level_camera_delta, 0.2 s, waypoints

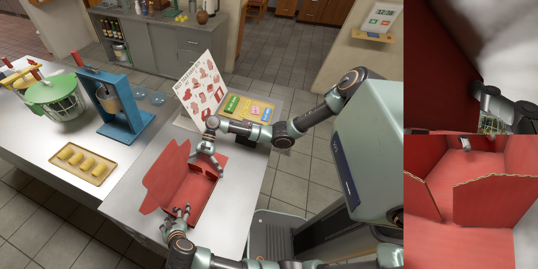R -20 770 425, -27 54 -80, -95 -4 29, 126, tips 0 -99 126, 12 101 130, -12 100 130. L -128 765 234, -28 69 67, -80 23 -56, 33, tips 0 7 143, 12 -76 146, -12 -10 145. Base. Camera 796, -1 76 65, 100 1 0

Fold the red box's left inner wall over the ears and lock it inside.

R514503487503518494500t500495497i500501499m500503498 L502505502501501502485t500495498i500503501m500507497 B500500500
